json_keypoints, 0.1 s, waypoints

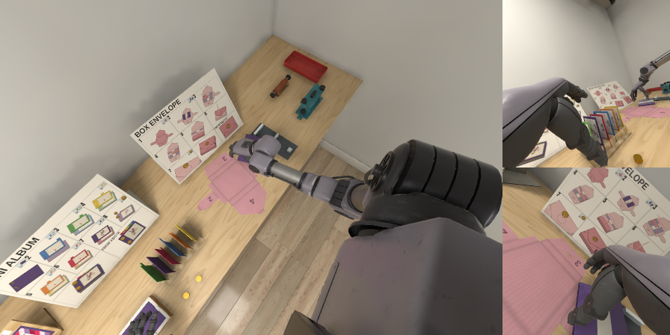R 420 -386 862, 1 0 -100, 100 -6 1, 82, tips 15 -2 124, 25 95 125, 5 95 125, -15 95 122, -38 93 108. L 329 238 977, 24 -74 -62, -58 41 -71, 96, tips 15 12 123, 26 -105 124, 5 -106 125, -16 -106 122, -40 -102 103. Base. Camera 188 -50 1768, 18 -33 -93, -87 -49 0
{"right": {"points": [419.3, -386.7, 981.9, 369.0, -383.4, 861.6, 471.1, -389.1, 862.2], "thumb": [15.0, -2.5, 124.3], "index": [24.9, 94.6, 125.3], "middle": [5.0, 94.9, 125.1], "ring": [-15.1, 95.2, 121.7], "little": [-37.7, 92.9, 107.5]}, "left": {"points": [299.5, 327.4, 1052.0, 295.2, 261.9, 936.0, 362.3, 214.8, 1018.1], "thumb": [15.0, 12.0, 123.1], "index": [25.9, -105.4, 124.4], "middle": [5.0, -106.2, 125.3], "ring": [-16.1, -106.3, 121.7], "little": [-39.7, -102.0, 103.2]}, "base": [0.0, 0.0, 0.000]}

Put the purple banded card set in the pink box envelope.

{"right": {"points": [413.7, -447.3, 979.4, 358.6, -454.9, 858.3, 473.4, -438.8, 860.5], "thumb": [14.9, -15.4, 121.3], "index": [26.2, 108.1, 122.8], "middle": [5.0, 109.4, 123.6], "ring": [-16.4, 108.5, 119.7], "little": [-40.2, 103.9, 101.6]}, "left": {"points": [299.3, 327.7, 1052.4, 294.9, 262.2, 936.5, 362.0, 215.1, 1018.6]}, "base": [-0.5, 0.4, 0.001]}
